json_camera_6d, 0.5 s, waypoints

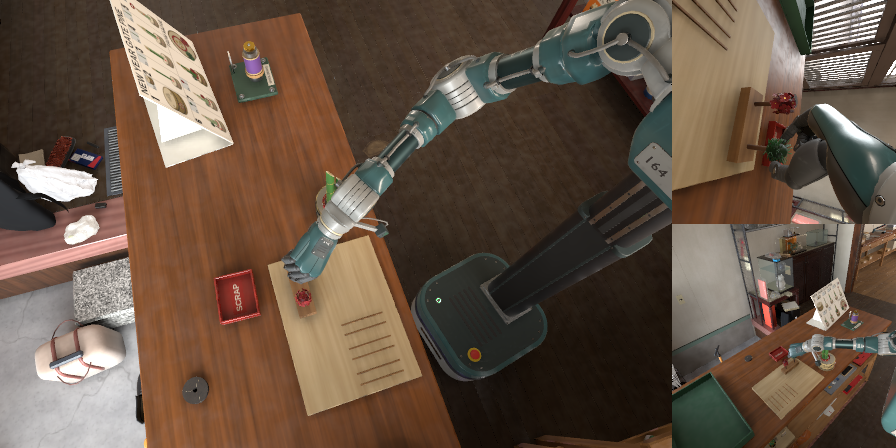R -91 90 919, -60 21 77, -22 88 -41, 17, tips 15 24 124, 16 69 125, 6 43 71, -10 40 63, -21 40 56. Base. Camera 968, 1 -41 -91
{"arm": {"position": [-0.091, 0.090, 0.919], "rotation": [0.770, 0.415, 0.484, -0.219, 0.885, -0.411], "gripper": 0.017, "thumb": [0.015, 0.024, 0.124], "index": [0.016, 0.069, 0.125], "middle": [0.006, 0.043, 0.071], "ring": [-0.010, 0.040, 0.063], "little": [-0.021, 0.040, 0.056]}, "base": [0.000, 0.000, 0.000]}

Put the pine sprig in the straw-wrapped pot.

{"arm": {"position": [-0.092, 0.083, 0.906], "rotation": [0.770, 0.415, 0.484, -0.219, 0.885, -0.411], "gripper": 0.003, "thumb": [0.015, 0.029, 0.123], "index": [0.016, 0.063, 0.124], "middle": [0.006, 0.043, 0.065], "ring": [-0.010, 0.041, 0.059], "little": [-0.021, 0.040, 0.053]}, "base": [0.000, 0.000, 0.000]}
